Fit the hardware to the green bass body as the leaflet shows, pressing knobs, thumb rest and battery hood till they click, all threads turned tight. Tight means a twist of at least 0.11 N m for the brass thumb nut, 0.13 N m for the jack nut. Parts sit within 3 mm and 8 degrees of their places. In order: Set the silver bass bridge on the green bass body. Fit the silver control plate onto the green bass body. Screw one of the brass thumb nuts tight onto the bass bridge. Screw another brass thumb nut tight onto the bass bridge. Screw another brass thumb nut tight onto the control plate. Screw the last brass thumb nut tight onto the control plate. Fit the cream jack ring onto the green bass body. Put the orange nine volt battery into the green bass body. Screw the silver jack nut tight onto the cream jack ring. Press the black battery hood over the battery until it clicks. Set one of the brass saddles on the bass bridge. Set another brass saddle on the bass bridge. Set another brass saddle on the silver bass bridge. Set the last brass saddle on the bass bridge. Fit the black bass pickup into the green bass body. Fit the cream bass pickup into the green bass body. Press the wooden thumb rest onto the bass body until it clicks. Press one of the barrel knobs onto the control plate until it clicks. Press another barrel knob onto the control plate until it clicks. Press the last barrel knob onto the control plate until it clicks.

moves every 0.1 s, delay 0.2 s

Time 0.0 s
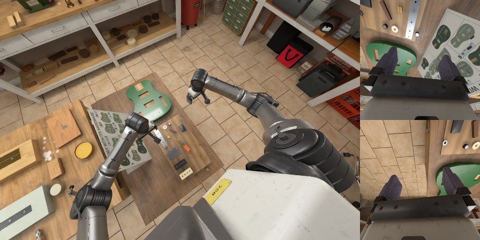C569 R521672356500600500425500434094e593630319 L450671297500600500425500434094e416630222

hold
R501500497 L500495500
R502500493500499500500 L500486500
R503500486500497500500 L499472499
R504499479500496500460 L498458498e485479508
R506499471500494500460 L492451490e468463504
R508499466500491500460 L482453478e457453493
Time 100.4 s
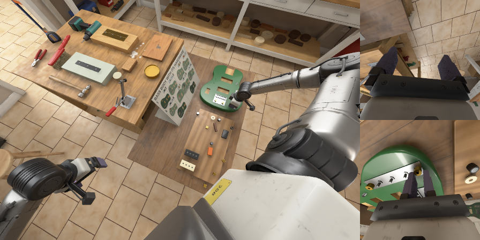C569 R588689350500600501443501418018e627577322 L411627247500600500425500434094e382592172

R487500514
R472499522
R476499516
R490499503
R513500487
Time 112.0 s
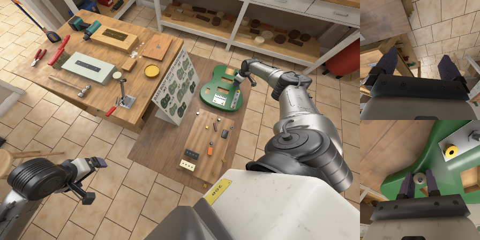C569 R604693399500600500428500430032e609605328 L412627247500600500425500434094e382592172

hold
hold
R499492499
R497483496
R492479482500502500500
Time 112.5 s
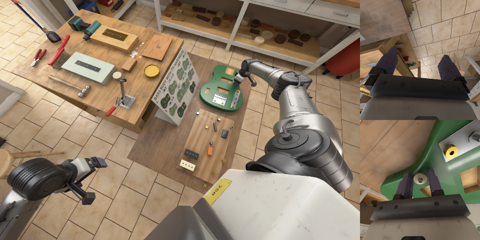C569 R604693399500600500428500430037e609605328 L412627247500600500425500434094e382592172

R484482465500505500500
R478488452500508500500
R474494447499510501500
R473498446499511501500
R473500446499512501500
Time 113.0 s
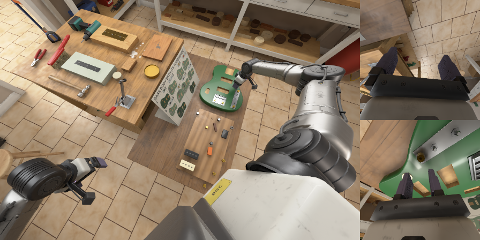C569 R598684386501600501424501435037e622589324 L412627247500600500425500434094e382592172

R474500446499513501500
R474500446500513500500
R474500447500514500500
R474500448500514501500
R475500448499515501500
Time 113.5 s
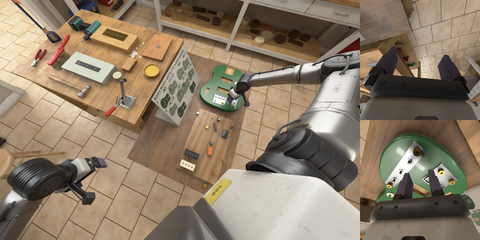C569 R584683357500600500411500454037e627576323 L412627247500600500425500434094e382592172

R475500448499515500500
R474500448500515500500
R474500448500515501500
R475500448500515501500
R475500448499514500500e497530495
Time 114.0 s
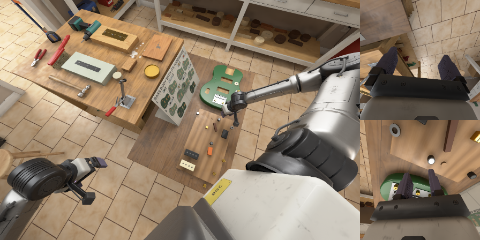C569 R570683328500600500402500479037e627579322 L412627247500600500425500434094e382592172

R475500448499513500500
R474499448500513500500
R474500447500513500500
R474501448500511500500
R476505450500509500500
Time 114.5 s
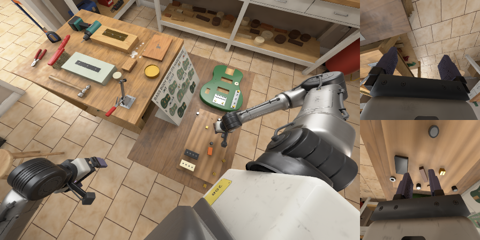C569 R556683300500600500400500505037e626597318 L411627247500600500425500434094e382592172

R478508455500508500500
R485512469500505500500
R492514483499503500500
R498509495
R500503499500500500500
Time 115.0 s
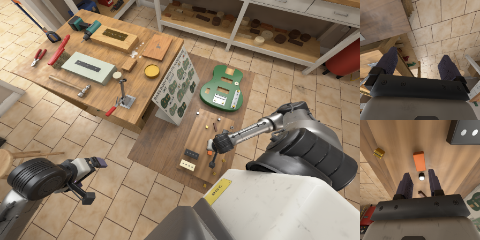C570 R544686276500600501402500521037e620623304 L411627247500600500425500434094e382592172

hold
hold
hold
hold
R500504500e498499503
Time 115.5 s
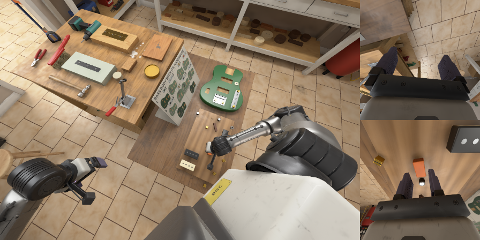C569 R544688274500600500402500522037e619625302 L411627247500600500425500434094e382592172

R500508500e498501502
R500514500
R500518499
R500515499
R500510500
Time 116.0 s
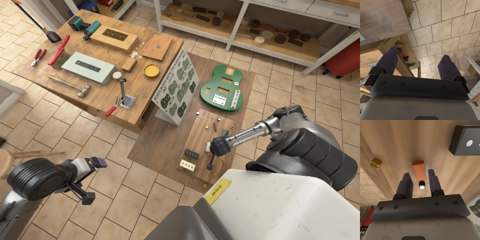C569 R544693274500600500402500522037e618626302 L411627247500600500425500434094e382592172

R500505500
hold
hold
R500500500500500500463
hold
hold
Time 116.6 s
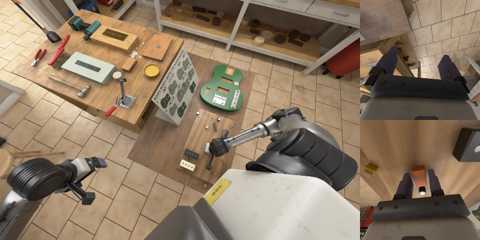C569 R544697274500600500402500522037e618627301 L411627247500600500425500434094e382592172

hold
hold
hold
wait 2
R500491500
R500482502
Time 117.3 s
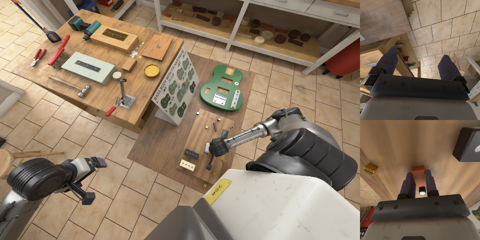C569 R544697274500600500402500522025e618627301 L412627247500600500425500434094e382592172

R501473513
R501469528500501500500
R501475544500502500500
R502486554500502500500
R502493559500502500500
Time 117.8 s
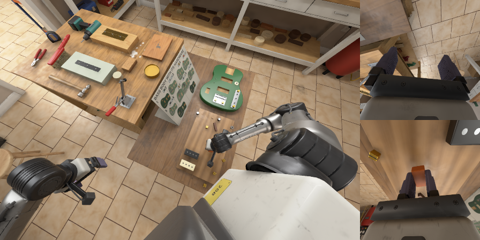C569 R544686280500600500403500522025e619621306 L411627247500600500425500434094e382592172

R502497560500503500500
R502499560500503500500e499475518
R503500559500503500500e498479515
R503500559501503500500e497484512
R502500559501504500500
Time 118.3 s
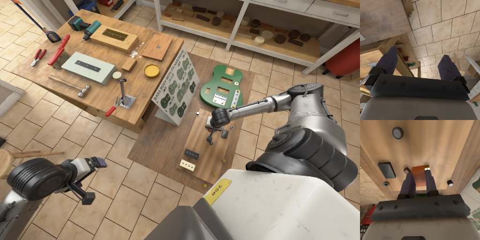C569 R545682311500600500404500527025e621605318 L412627247500600500425500434094e382592172

R502499560500504500500
R502499559500503500500
R502499559500503500500
R502500559501503500500
R502500559501503500500
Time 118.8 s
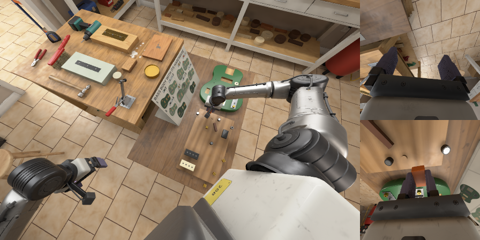C569 R546682343500600500406500533025e618601323 L412627247500600500425500434094e382592172

R502501559500503500500
R502504555500503499500
R502508548
R501513532501501500500
R500515516
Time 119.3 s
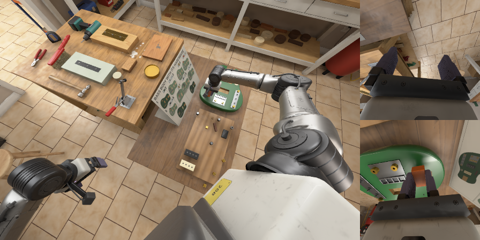C569 R547683374499600499408500539025e608607328 L412627247500600500425500434094e382592172

R500511504
R500504500
hold
hold
R500500500
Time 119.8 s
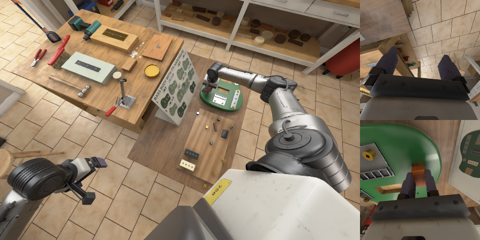C569 R548688384499600500408499539025e601612329 L411627247500600500425500434094e382592172

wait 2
R500500500
R500502499
R500504498
R500505498500500499500
R500505499
R499505500
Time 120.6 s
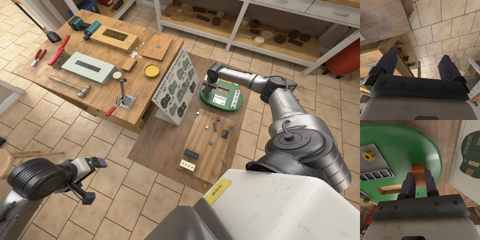C569 R548689383499600500408499539025e601612329 L411627247500600500425500434094e382592172

R500505501
R500505501
R500505500
hold
hold
